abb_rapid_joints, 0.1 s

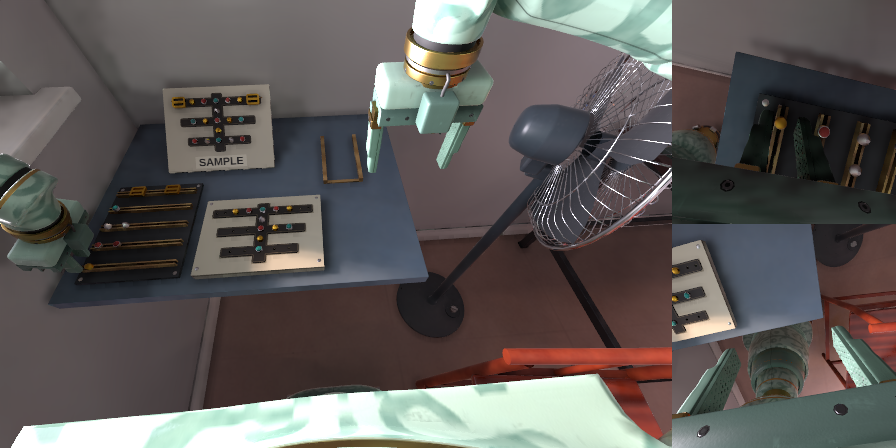R joints 104 35 -80 113 -124 125 35, 421 -127 242, 0 0 -100, 0 -100 0, 90. L joints 87 75 -100 111 -148 100 -80, 412 464 42, 2 33 -94, 100 0 2, 22. Torso joints 310. Base. Camera 148 -5 505, 55 -4 -83, -8 -100 0
T_ROB_R: MoveAbsJ [104.3,35.5,-80.2,113.4,-123.8,125.0,35.4], vmax, fine, tool0;
T_ROB_R: g_MoveTo 89.8;
T_ROB_L: MoveAbsJ [86.9,75.4,-100.0,110.8,-147.5,100.1,-79.9], vmax, fine, tool0;
T_ROB_L: g_MoveTo 22.1;
Set_torso [309.8];
Set_base [0.0,0.0,0.0];

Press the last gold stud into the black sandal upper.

T_ROB_L: MoveAbsJ [86.5,75.1,-100.0,110.6,-147.6,99.7,-79.5], vmax, fine, tool0;
Set_base [0.1,-0.1,0.0];
